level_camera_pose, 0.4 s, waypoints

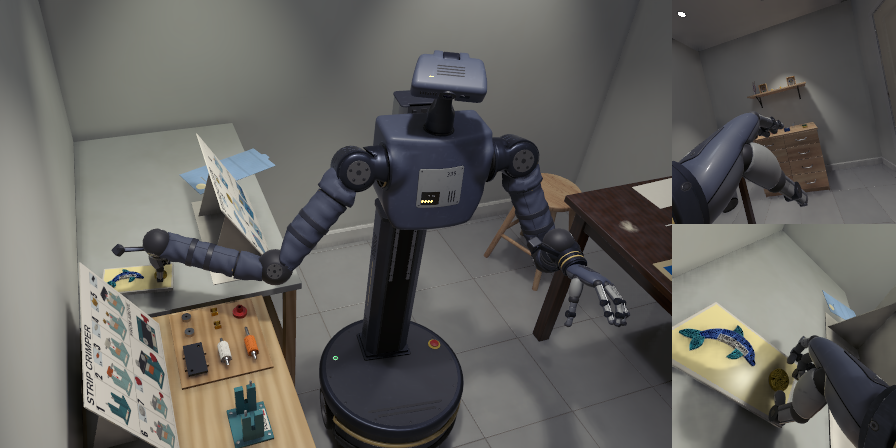R -451 1231 1313, 0 100 0, -23 0 97, 28, tips 16 17 107, 16 77 107, 6 44 75, -10 40 66, -22 39 59. L 604 964 923, -8 60 -80, -45 69 56, 96, tips 15 12 123, 21 -106 124, 4 -106 125, -13 -107 122, -28 -104 102. Base. Camera 1257, 3 62 79, 100 -5 0
R387808578500600500477500597028t500500500i500500500m500500500r500500500l500500500 L651741481492560420455569556096t500500500i500500500m500500500r500500500l500500500 B500500500

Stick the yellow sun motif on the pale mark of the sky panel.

R388811578500600500477500597028
